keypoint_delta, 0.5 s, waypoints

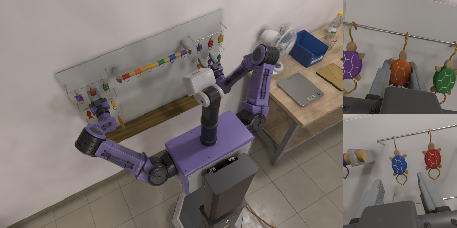R 110 1012 1125, -44 -25 86, 89 0 46, 60. L -510 986 886, -44 -26 86, 89 0 46, 32. Base. Camera 1445, -7 81 58, 100 9 0

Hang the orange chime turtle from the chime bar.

R500500500 L506489490494500498503500503
